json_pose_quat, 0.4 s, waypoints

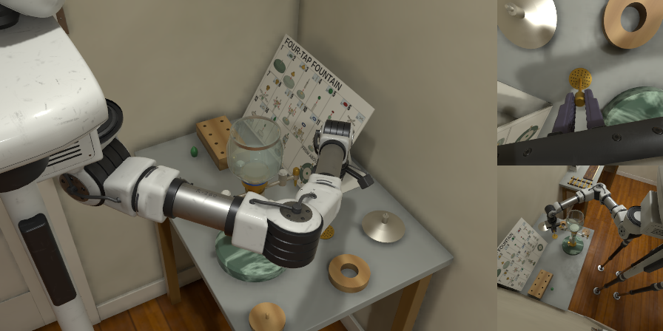R 740 -63 92, 0 0 -100, -80 -60 -1, 15. Base. Camera 103 -743 1063, 38 63 -67, 85 -52 0
{"arm": {"position": [0.740, -0.063, 0.092], "rotation": [0.002, -0.895, 0.446, -0.002], "gripper": 0.015}, "base": [0.000, 0.000, 0.000]}

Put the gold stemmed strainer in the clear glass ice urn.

{"arm": {"position": [0.740, -0.062, 0.232], "gripper": 0.000}}
